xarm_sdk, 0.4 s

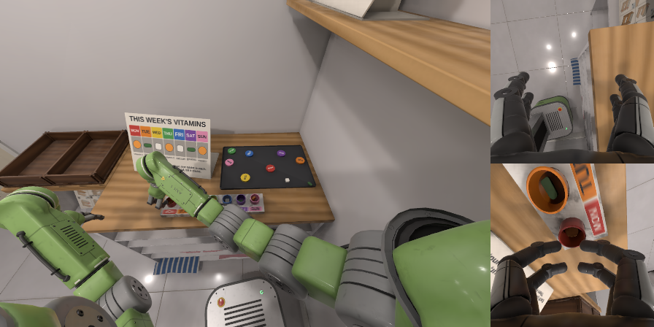R 521 262 61, 14 22 -97, -85 53 0, 24, tips 18 -22 131, 18 18 131, -18 16 130, -18 -16 130. L 383 503 113, 8 27 -96, 96 -29 0, 126, tips 18 74 147, 18 -74 147, -18 -74 147, -18 74 147. Base. Camera 109 -12 699, 64 -13 -76, -19 -98 0
right.set_servo_cartesian([520.8, 261.5, 61.4, -180.0, 15.1, -121.9])
right.set_gripper_position(162)
right.move_thumb(18.4, -21.7, 131.3)
right.move_index(18.4, 18.3, 131.3)
right.move_middle(-18.4, 15.5, 129.6)
right.move_ring(-18.4, -15.6, 130.1)
left.set_servo_cartesian([383.1, 503.2, 113.0, 180.0, -16.1, 73.3])
left.set_gripper_position(850)
left.move_thumb(18.4, 74.0, 146.6)
left.move_index(18.4, -74.1, 146.5)
left.move_middle(-18.4, -74.1, 146.5)
left.move_ring(-18.4, 74.1, 146.5)
base.move(0.0, 0.0, 0.0)

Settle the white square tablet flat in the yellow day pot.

right.set_servo_cartesian([523.6, 267.0, 78.2, -179.9, 11.2, -121.5])
right.set_gripper_position(229)
right.move_thumb(18.4, -25.0, 130.3)
right.move_index(18.4, 25.0, 130.3)
right.move_middle(-18.4, 24.4, 130.6)
right.move_ring(-18.4, -24.5, 130.2)
left.set_servo_cartesian([383.3, 503.7, 112.6, 179.9, -16.2, 73.3])
base.move(-0.1, 0.0, 0.0)
